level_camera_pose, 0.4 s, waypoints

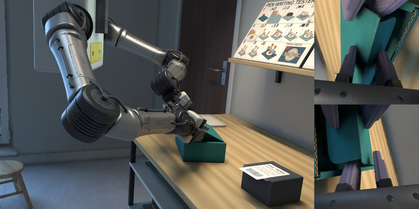R 167 308 1076, 57 33 75, 47 -88 3, 24. L 134 300 1148, 60 80 4, -80 60 -6, 33. Base. Camera 422, 1 21 98, 100 -6 0
R542577519557533575547412503024 L533575537560580504420560494033 B500500500

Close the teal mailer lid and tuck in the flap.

R539575505557533575547412503027 L533576537561579504421562495032
